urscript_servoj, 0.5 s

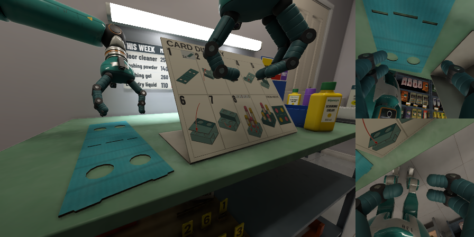R joints 127 46 -70 109 -72 98 -10, 401 -22 157, 2 -6 -100, 23 -97 7, 31, tips 0 -24 129, 12 23 131, -12 23 131. L joints 114 86 -87 98 -50 87 1, 449 261 97, -30 -34 -89, 83 -55 -7, 78, tips 0 48 146, 12 -47 146, -12 -48 146. Torso joints 395. Base. Head 17 11. Camera 186 27 135, 94 29 -20, 30 -96 0
servoj([2.2079, 0.8012, -1.2273, 1.9060, -1.2534, 1.7108, -0.1801]) # right
rq_move(193) # right
set_thumb([0.000, -0.024, 0.129]) # right
set_index([0.012, 0.023, 0.131]) # right
set_middle([-0.012, 0.023, 0.131]) # right
servoj([1.9846, 1.4971, -1.5113, 1.7117, -0.8729, 1.5139, 0.0241]) # left
rq_move(96) # left
set_thumb([0.000, 0.048, 0.146]) # left
set_index([0.012, -0.047, 0.146]) # left
set_middle([-0.012, -0.048, 0.146]) # left
set_torso([0.395])
set_base([0.000, 0.000, 0.0000])
set_head([0.3000, 0.2004])

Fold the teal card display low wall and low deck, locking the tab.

servoj([2.1855, 0.6905, -1.2204, 1.9248, -1.3247, 1.6875, -0.4389]) # right
rq_move(194) # right
set_thumb([0.000, -0.025, 0.129]) # right
set_index([0.012, 0.023, 0.130]) # right
set_middle([-0.012, 0.023, 0.130]) # right
servoj([1.9545, 1.4908, -1.5101, 1.6279, -0.8344, 1.5474, -0.0431]) # left
set_thumb([0.000, 0.048, 0.145]) # left
set_middle([-0.012, -0.047, 0.146]) # left
set_base([0.000, 0.000, 0.0001])
